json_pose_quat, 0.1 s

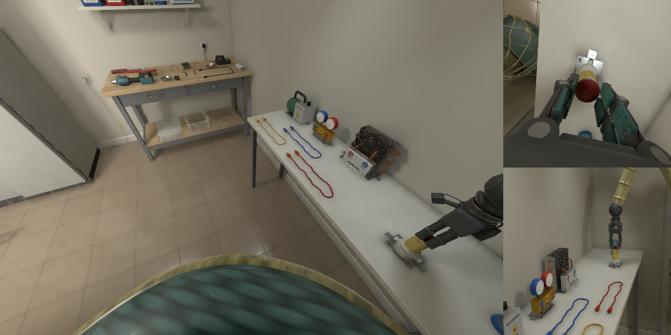R 466 -469 989, 1 -1 -100, 60 -80 1, 40. Camera 128 19 1506, 67 17 -72, 25 -97 0
{"arm": {"position": [0.466, -0.469, 0.989], "rotation": [0.004, 0.949, 0.314, 0.003], "gripper": 0.040}}

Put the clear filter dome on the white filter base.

{"arm": {"position": [0.463, -0.473, 0.993], "rotation": [0.004, 0.949, 0.316, 0.003]}}
